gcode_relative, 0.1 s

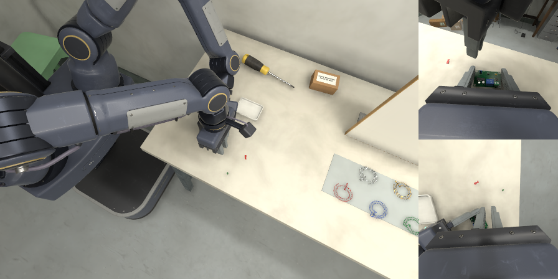R 529 126 53, 21 -7 -98, 0 -100 7, 13. L 489 150 15, 26 -83 -49, -95 -30 0, 59. Camera 612 -83 649, -19 33 -92, 88 47 -2

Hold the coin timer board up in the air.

T1 G91 G1 X4.5 Y-4.7 Z0.2 A-0.2 B-2.5 C-3.5 S10.6
T2 G91 G1 X0.0 Y0.0 Z0.0 A0.0 B0.0 C0.0 S48.8
